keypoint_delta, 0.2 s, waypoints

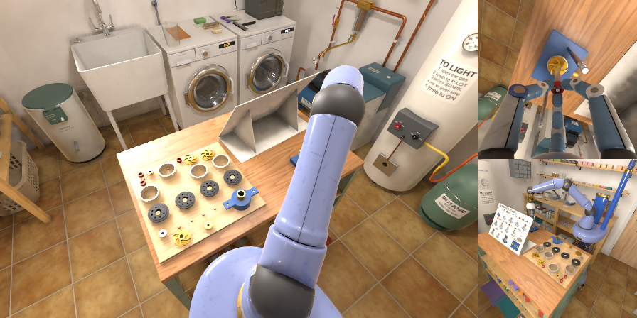R 308 613 640, 0 100 0, -51 0 86, 16, tips 0 -15 147, 14 8 146, -14 8 146. Base. Head -29 49. Camera 754, 0 75 66, 100 0 0

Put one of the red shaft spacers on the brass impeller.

R500508499490501513505501487t500507496i493496497m509494496 B500500500
